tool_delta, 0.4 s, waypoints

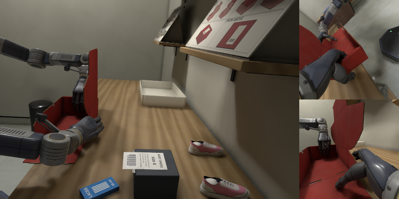R -225 357 679, -29 60 74, 61 -49 63, 96, tips 27 -12 122, 21 94 127, 4 106 125, -13 107 122, -28 105 102. L -317 353 914, 0 100 2, 0 -2 100, 45, tips 16 -23 124, 20 -83 126, 4 -85 126, -13 -88 122, -28 -97 106. Base. Camera 1193, 3 30 95, 100 -9 0

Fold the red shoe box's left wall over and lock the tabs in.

R496496507499499499500t485495497i500509498m500500500r500500500l500500500 L499492508506500504506t499511501i501505498m500505500r500507500l500514503 B500500500
